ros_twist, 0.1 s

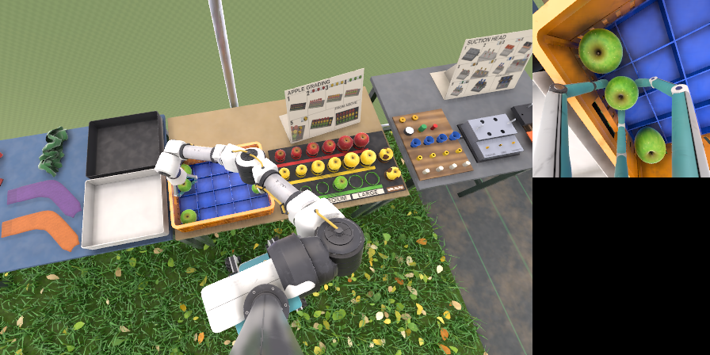R 569 183 64, 10 4 -99, -92 -39 -11, 57, tips 0 -34 198, 30 17 198, -30 18 199. Base. Camera 30 -23 1253, 33 -14 -93, -39 -92 0

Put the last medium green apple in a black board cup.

twist: {linear: {x: 0.006, y: -0.131, z: 0.149}, angular: {x: 0.00, y: -0.01, z: 0.04}}
gripper: {position: 0.042}
thumb: {thumb_x: 0.000, thumb_y: 0.000, thumb_z: 0.000}
index: {index_x: 0.000, index_y: 0.000, index_z: 0.000}
middle: {middle_x: 0.000, middle_y: 0.000, middle_z: 0.000}
cmd_vel: {linear: {x: 0.000, y: 0.000}, angular: {z: 0.00}}
